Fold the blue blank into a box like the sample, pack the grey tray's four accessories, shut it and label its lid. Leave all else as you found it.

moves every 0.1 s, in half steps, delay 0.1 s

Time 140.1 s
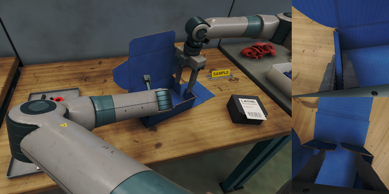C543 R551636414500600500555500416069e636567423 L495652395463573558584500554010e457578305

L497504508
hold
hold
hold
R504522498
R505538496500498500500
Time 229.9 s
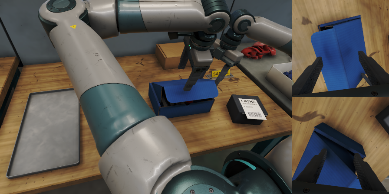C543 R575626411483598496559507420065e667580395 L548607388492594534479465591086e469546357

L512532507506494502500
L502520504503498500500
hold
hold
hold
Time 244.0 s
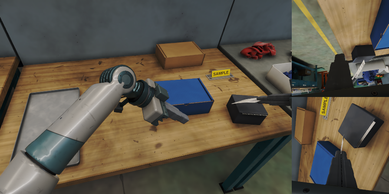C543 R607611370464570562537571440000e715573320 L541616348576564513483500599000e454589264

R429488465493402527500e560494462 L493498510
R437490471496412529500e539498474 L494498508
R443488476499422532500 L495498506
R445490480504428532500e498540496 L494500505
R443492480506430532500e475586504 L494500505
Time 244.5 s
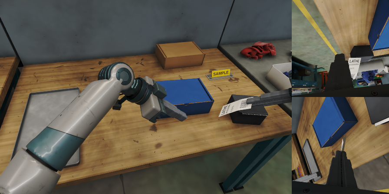C543 R594609364426562525553577465000e722574315 L540615350576564513483500599000e454589265

R441492479511430533500e450626508
R437492474516430536500e430640511 L496498505
R440492471520434537500e420628511 L495498504500502500500
R446494473521444533500 L495498504
R455494477520456527500 L495496504
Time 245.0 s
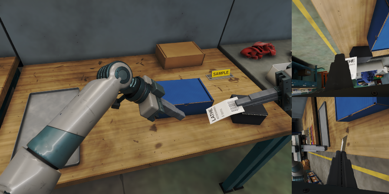C543 R581608360410542491543590498000e711596317 L539616352576564512484500599000e455589266

R470494483514472518500
hold
hold
hold
R501500498502500501500
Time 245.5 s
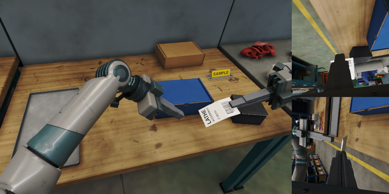C543 R579608358409538484537593506000e705601317 L538615352576564512484500599000e455589266

R501500498
hold
B501500500
B506501501
B515502502
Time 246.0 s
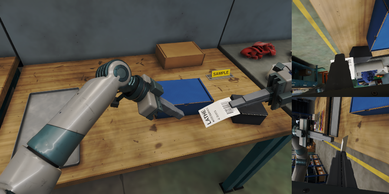C543 R578608359408537485537593506000e705601318 L538615352576564512484500599000e455589267

B526503503
L499504504 B535504504
B543505505
B549505506
B552506507
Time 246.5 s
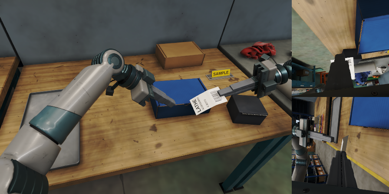C543 R570608377409537483537593507000e698601338 L530616370576564514482500598000e449589283

B553506507
B551506506
B548505506
B543505506
B536504505
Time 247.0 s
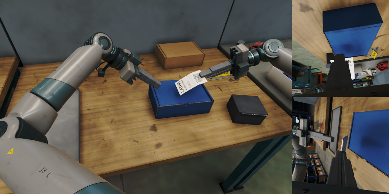C543 R558608403409537481537593508000e688601365 L518616395575564515480500598000e440589304

B527503503
B516502502
hold
hold
hold
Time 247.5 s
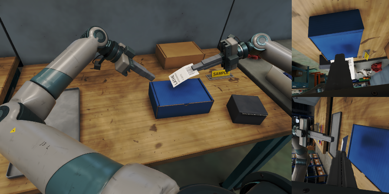C543 R556608408409537480537593508000e685601373 L516615400575564516479500598000e437589310

hold
hold
hold
hold
hold
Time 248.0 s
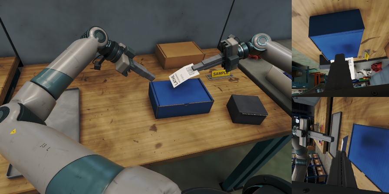C543 R556608408409537480536593508000e684601373 L516616400575564516479500598000e437589311

hold
hold
R500502497 Le502510507
R495520496 L506504499
R490540493 L510508497
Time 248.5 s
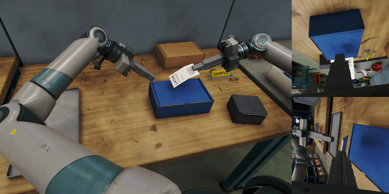C543 R555609408409537480537593508000e684602373 L516616400575564516479500598000e437590311

R486550492 L512510497
R486552492 L512512497
R490538493
hold
hold
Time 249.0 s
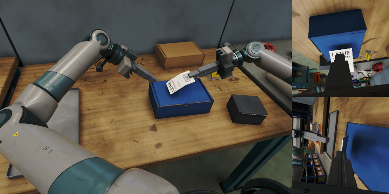C543 R553617407409537480536593508000e683608372 L518618400575564516479500598000e437591311

hold
hold
R501498498
R501500498 L503500500
R503512500 L516504502
R506528499 L531508505
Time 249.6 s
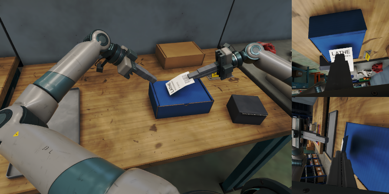C543 R553618407409537480537593508000e682608372 L518618400575564516479500598000e437591311

R510540500e502516491 L553516509
R514544501 L569522514
R518544503 L581530515
R520544503 L581534515
R519544501 L571542512
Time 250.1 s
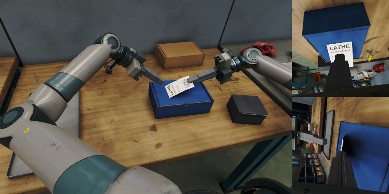C543 R555626408409537480536593508000e684612370 L530623403575564516479500598000e442595317

R516538502 L554546510
R510528500 L538546506
L525544503e516520509
L516536502
R501500498 L510526500
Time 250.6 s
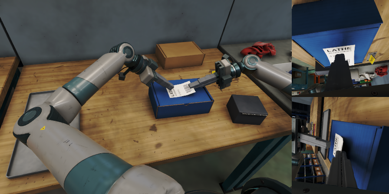C543 R557632408409537480536593508000e684614368 L538631404575564516479500598000e446599320

L506516499
hold
hold
hold
R503494500500500500513
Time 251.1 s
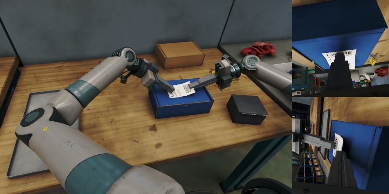C543 R557632408409537480536593508000e684614368 L539633404575564516479500598000e447600320

R508490499
R535478506502500491500
R568466513503500485500e541448508 L504504498
R602448523505500476500 L523504502
R623436526506500475500 L545504506
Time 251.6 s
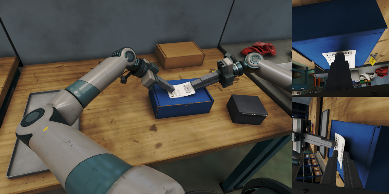C543 R563629409411541481540591509013e690608368 L539633404575564516479500598000e447600320

R625430525506500475500 L568504513
R617434524504500478500e554426497 L578504515
R595444520503500482500e541436498 L587504517
R574456515502500487500 L587506517
R547472510502500491500 L578506515
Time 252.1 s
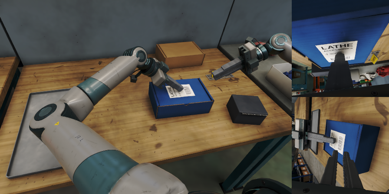C543 R585617414418555483553584511013e701595367 L552633407575564516479500598000e454601328

L568504513
R510492500 L544504508
L525504503
hold
hold
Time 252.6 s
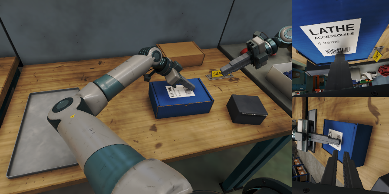C543 R589614415420557483556582512013e702593367 L562633410575564516479500598000e459602332

hold
hold
hold
R498498499
R496498499
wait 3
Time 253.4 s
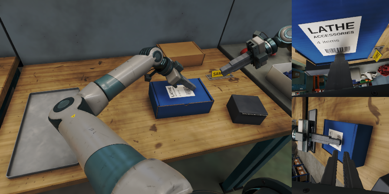C543 R589614415420557483556582512013e702593367 L563633410575564516479500598000e460602332

hold
L500498497500500500500
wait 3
L498498499500500500540
L498498499500500500540
L498498499500500500538
hold
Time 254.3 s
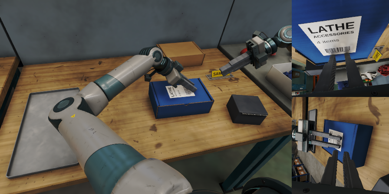C543 R589614415420557483556582512013e702593367 L562633410575564516479500598044e460602332

L491500496
L470504490
L447506484
L427506481499498502500
L417506478
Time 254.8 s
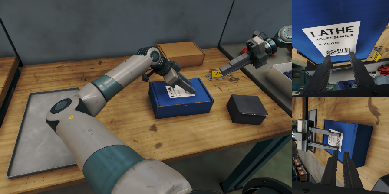C543 R589614415420557483556582512013e702593367 L558633409576563516479499598044e456602329

L412506478
L412506478
L415506477e462492460
L421500479e466488465
L431486482
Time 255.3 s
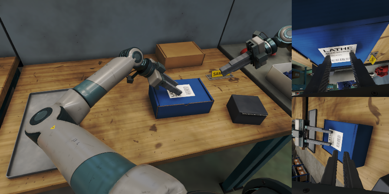C543 R589614415420557483556582512013e702593367 L540633405575564517478499598044e447601320

L449476485
L470474490
L485480494
R501498498
hold
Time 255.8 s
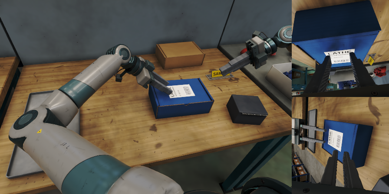C543 R589614415420557483556582512013e702593367 L534630403575564516479500598044e444599317

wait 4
L500498497
hold
hold
R511492486495506486540 L474480478498500509540
R522484474489514472540 L448460459496500519540
R535474459480526456540 L416434436495500531540
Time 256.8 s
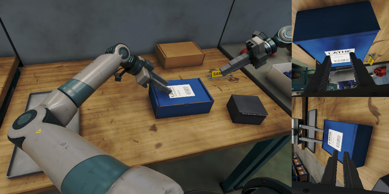C543 R590614415421559483558581510037e703590367 L532629402574566516479500598065e442596316

R544468448476534445540 L396420419492502538520
R547466446477538441539 L388414413492502541500e451404459
R547468450480538443500 L388416413489502542500e456408458
R542474456485536449500 L399424421490500537500e464416461
R536478462486532458500 L412434430491500533500
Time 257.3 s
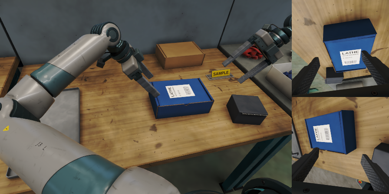C543 R597609406442581488582556484100e705575369 L512615388556582513479499598100e433579307

R529482467490526466500 L430446443493500527500
R523484475493520475500 L446458455495500521500
R515490483497514483500 L466474472
L482486484
hold
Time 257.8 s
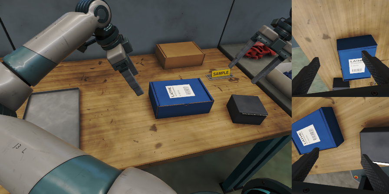C543 R602606401458590492587538468100e704568370 L500606379542590510478500598100e430572303

R502498497498500499500 L498496496499502502500
hold
L502498497
hold
hold
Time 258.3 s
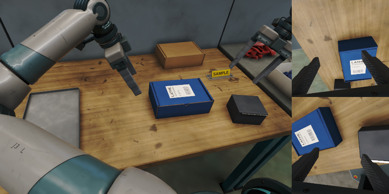C543 R602606400459591491587537468100e704568370 L500605378542590509479500598100e430571303

hold
hold
hold
hold
hold
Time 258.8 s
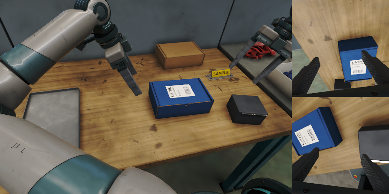C543 R602606400459591491587537468100e704568370 L500606378542591509479500598100e430572303

hold
hold
hold
hold
hold
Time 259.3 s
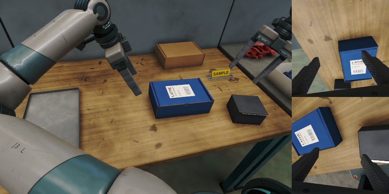C543 R602606400459591491587537468100e704568370 L500606378542591509479500598100e430572303

done
